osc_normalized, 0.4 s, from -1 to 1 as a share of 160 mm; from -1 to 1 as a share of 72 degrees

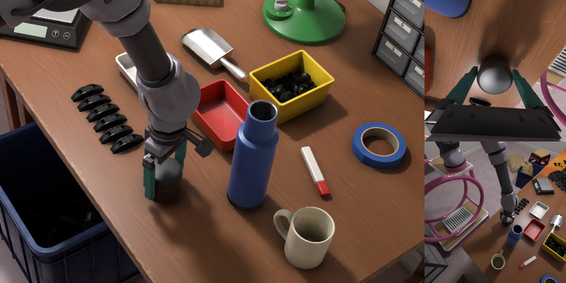R 199 -680 33, 0 0 -100, -31 95 0, 80. Camera -489 -196 1145, 49 -42 -76, -57 -82 9

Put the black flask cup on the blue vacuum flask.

[-0.003, -0.002, -0.003, -0.002, -0.006, 0.000, 0.00]
